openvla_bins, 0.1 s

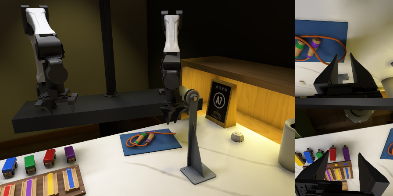R -323 50 840, 2 94 34, 98 -7 16, 75. L 102 100 952, 12 99 7, 93 -14 35, 32. Camera 1224, -2 -95 -32

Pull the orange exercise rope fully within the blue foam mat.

128 128 128 128 128 128 255 129 138 128 127 124 125 107
